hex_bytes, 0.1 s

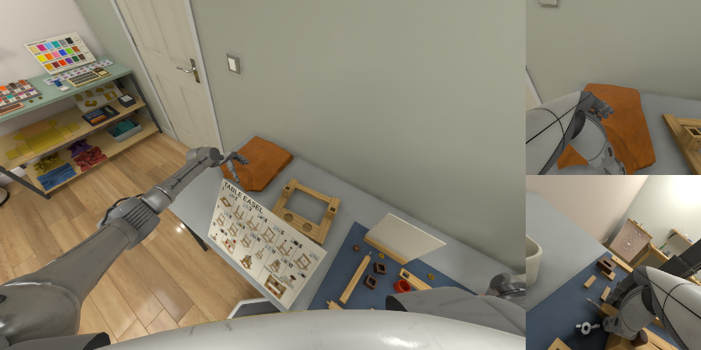R 617 797 -39, -5 100 -7, -57 -9 -82, 18, tips 15 32 134, 25 65 135, 6 66 135, -11 67 132. L -98 712 590, 58 79 -19, -24 -6 -97, 104, tips 9 10 133, 25 -112 135, 7 -113 135, -11 -113 131. Base. Camera 826, 0 78 62, 100 0 0

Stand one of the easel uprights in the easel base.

800800800800800800DCA7FF83D7F58008008008008367F68007E57F8800800800800800800000800800800800800800800800800800800800800800800
